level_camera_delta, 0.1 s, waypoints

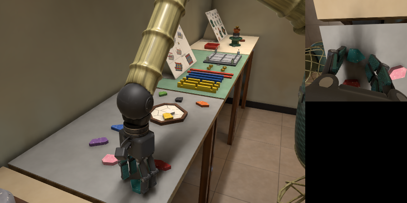R -43 485 558, 0 100 0, -72 0 70, 65. Camera 517, 0 42 91, 100 1 0

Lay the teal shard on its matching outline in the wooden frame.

R500506500501499501495
